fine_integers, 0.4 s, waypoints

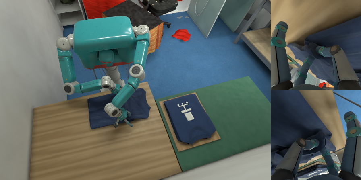R 305 54 46, -5 42 -91, -27 87 42, 0, tips 0 0 119, 75 0 122, 0 14 119, -75 0 122. L 523 75 49, -3 44 -90, 25 -87 -43, 2, tips 0 9 121, 75 0 122, 0 -7 119, -75 0 122. Base. Camera 925 61 1132, -50 9 -86, 18 98 0
30519,5388,4625,-4373,30271,6795,40,0,45,11880,7519,0,12154,0,1425,11932,-7549,0,12161,52340,7457,4909,-26607,-3473,-388,227,0,906,12071,7519,0,12184,0,-661,11900,-7532,0,12206,0,0,0

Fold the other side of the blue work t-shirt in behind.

30622,5141,4674,-4388,30314,6496,3521,0,-2712,12301,9318,0,11129,0,2654,12266,-9336,0,11142,52363,7151,4872,-26864,-3497,-332,3497,0,2669,12318,9322,0,11047,0,-2665,12333,-9208,0,11173,6,0,0
